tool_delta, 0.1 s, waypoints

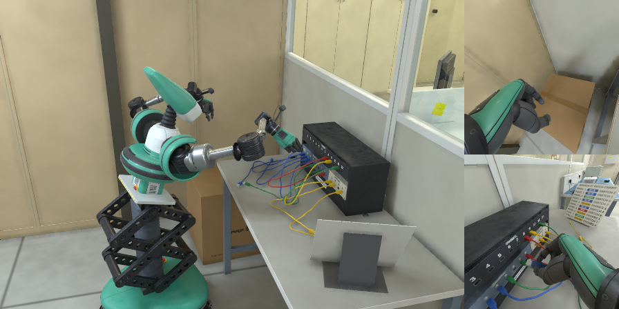R 314 805 1853, 59 77 26, 45 -4 -89, 2, tips 16 34 124, 18 56 125, 7 45 63, -10 43 56, -22 42 51. L -122 814 2322, 20 98 -8, -36 0 -93, 14, tips 15 -27 124, 15 -68 126, 6 -43 74, -10 -40 66, -21 -39 59. Base. Camera 1776, 0 41 91, 100 0 0

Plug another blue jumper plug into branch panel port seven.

R519518504491500511499t504523491i502478490m500500500r500500500l501499500 L499500500500500500499t500500500i500500500m500500500r500500500l500500500 B501500501
